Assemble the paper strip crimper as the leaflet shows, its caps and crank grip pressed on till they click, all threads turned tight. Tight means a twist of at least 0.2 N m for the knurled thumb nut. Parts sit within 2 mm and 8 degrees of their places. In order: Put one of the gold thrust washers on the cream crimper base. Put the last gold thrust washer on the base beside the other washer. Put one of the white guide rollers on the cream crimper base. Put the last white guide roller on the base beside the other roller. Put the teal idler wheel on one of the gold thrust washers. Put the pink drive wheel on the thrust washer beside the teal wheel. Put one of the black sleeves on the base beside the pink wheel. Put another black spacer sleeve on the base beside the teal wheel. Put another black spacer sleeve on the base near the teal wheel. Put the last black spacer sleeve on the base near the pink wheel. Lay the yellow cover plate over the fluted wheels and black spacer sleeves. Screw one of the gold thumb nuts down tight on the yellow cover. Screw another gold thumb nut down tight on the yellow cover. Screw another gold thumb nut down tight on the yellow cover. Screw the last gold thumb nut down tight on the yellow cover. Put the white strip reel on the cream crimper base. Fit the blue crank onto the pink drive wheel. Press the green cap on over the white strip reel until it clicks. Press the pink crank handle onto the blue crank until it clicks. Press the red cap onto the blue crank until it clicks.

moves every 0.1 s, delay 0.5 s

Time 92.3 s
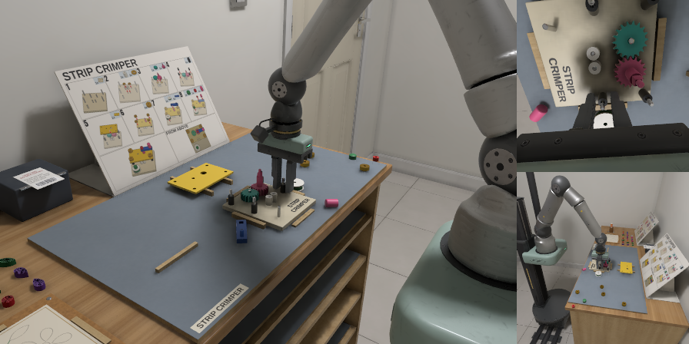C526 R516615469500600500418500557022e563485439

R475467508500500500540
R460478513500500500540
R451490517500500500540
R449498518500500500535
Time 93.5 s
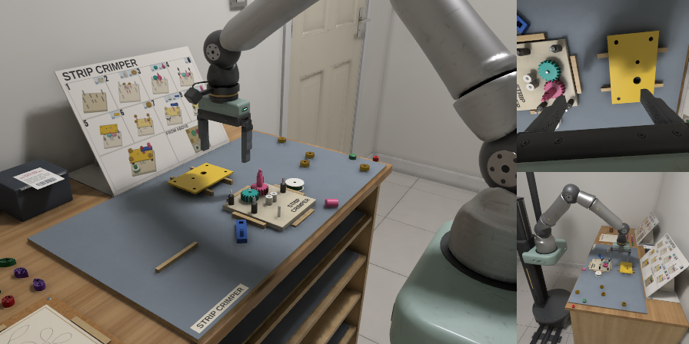C526 R480600481500600500418500557108e551495442

hold
hold
R500500500
hold
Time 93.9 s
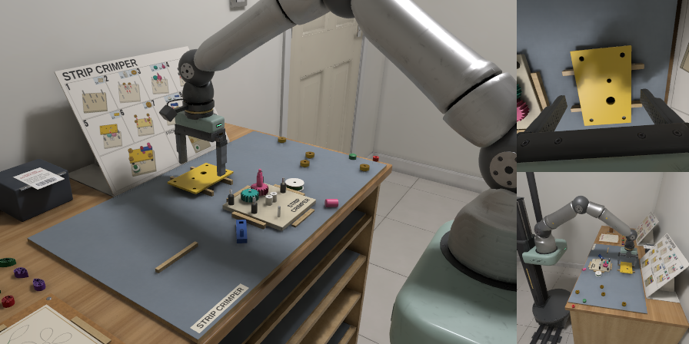C526 R469611484501600500418501557108e539509447

R500501500
R500505500
R500510500
R500512500
R500510500
R500506500
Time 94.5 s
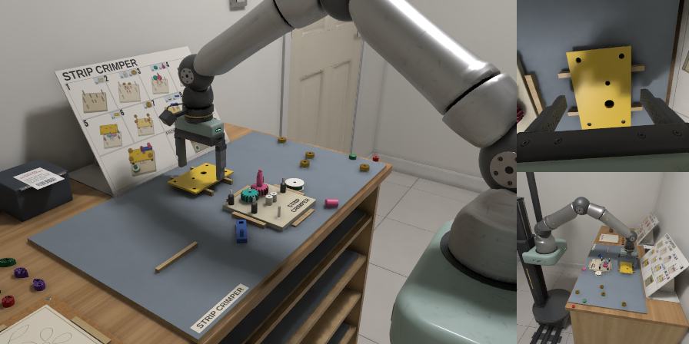C526 R468613485500600500418500557108e538510448

hold
hold
R500500500500500500460
R500500500500500500460
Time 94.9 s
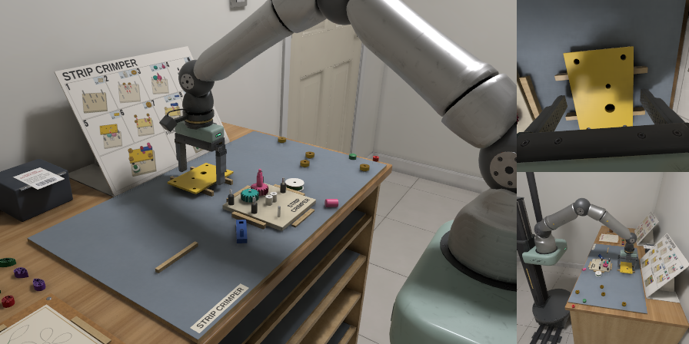C526 R468616485500600500418500557108e538512448

R500500500500500500460
R500500500500500500490
R500496500500500500490
R500488500500500500490
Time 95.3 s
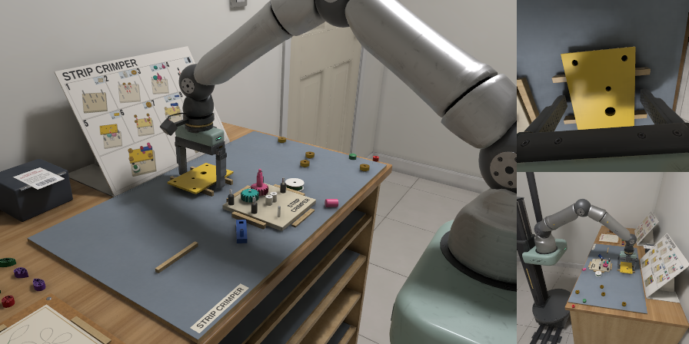C526 R468618485500600500418500557108e537513449

R503478498
R511467492
R521464485
R532471478
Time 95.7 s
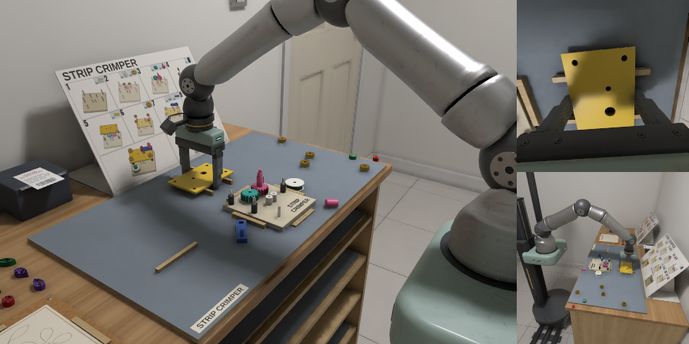C526 R468618485500600500418500557087e537513448

R539482473
R543489470499500499500
R543493470
R540496472
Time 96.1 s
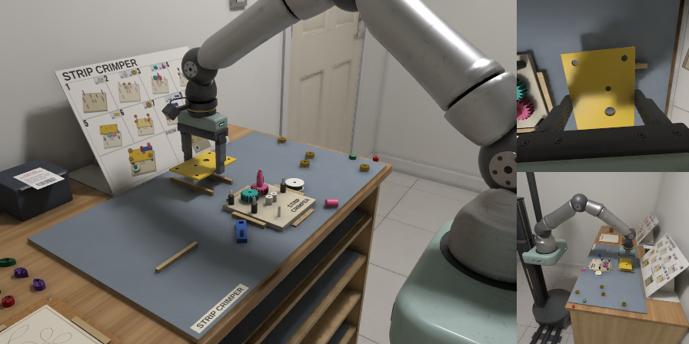C526 R472607482500600500418499557087e541506446

R534500476
R522505485
R511506492
R504504497
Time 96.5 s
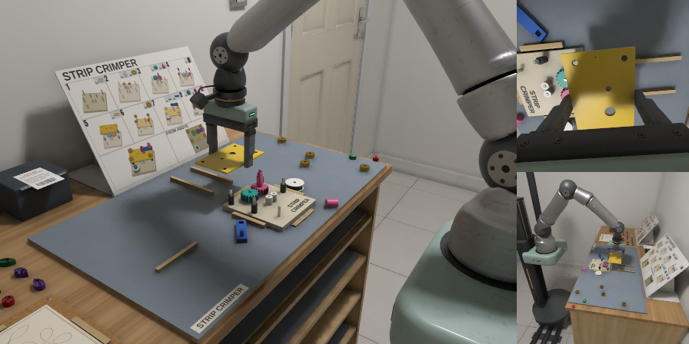C526 R489599471500600500418500557087e553490438

hold
hold
hold
hold
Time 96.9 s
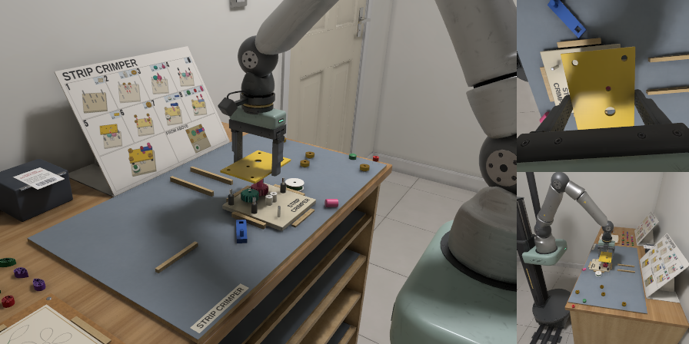C526 R501600462500600500418500557087e562481431

R500501500
R500502500
R500503500
R500504500
R500504500
R500505500
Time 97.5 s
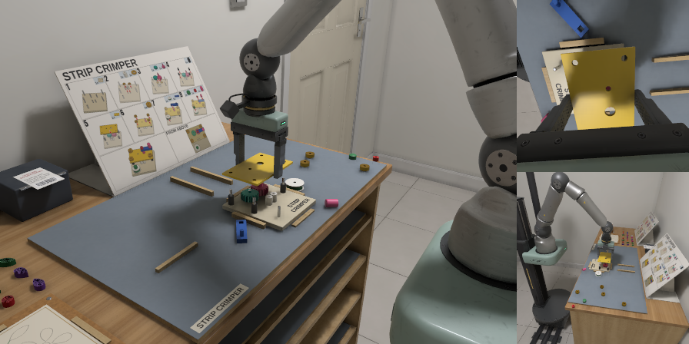C526 R502601461500600500418500557087e562481431

R500505500
R500505500
R500505500
R500505500
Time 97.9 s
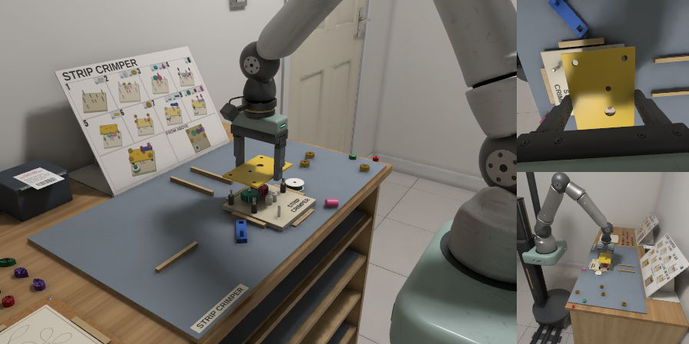C526 R502602461500600500418500557087e561482431

R500505500
R500505500
R500505500
R500505500
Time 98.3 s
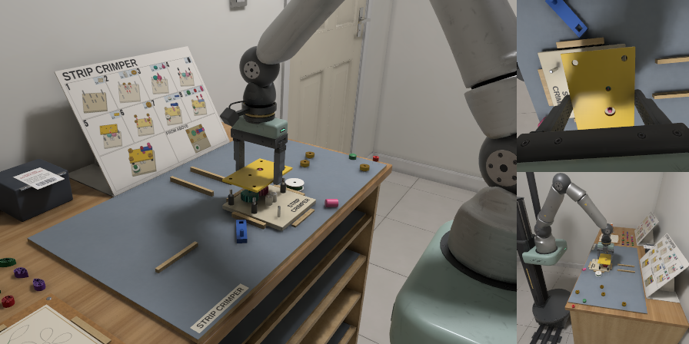C526 R502604461500600500418501557087e560483432

R500506500
R500506500
R500505500
R500504500
